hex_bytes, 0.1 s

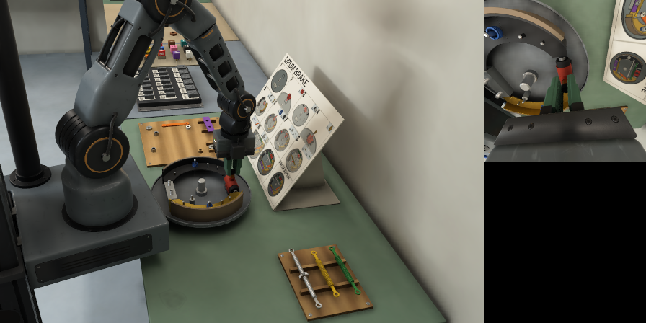R 21 715 1027, 0 100 0, 96 0 27, 12. Base. Camera 807, 4 56 83, 100 -7 0

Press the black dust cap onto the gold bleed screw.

800800800800800800B6C800800800
